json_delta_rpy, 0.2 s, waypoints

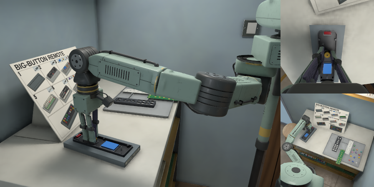R 744 259 47, -1 0 -100, -23 -97 1, 18. Camera 444 846 419, 22 -92 -34, -97 -23 0

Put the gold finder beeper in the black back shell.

{"arm": {"position": {"x": 0.0, "y": 0.0, "z": -4.0}, "grip": 0.08}}
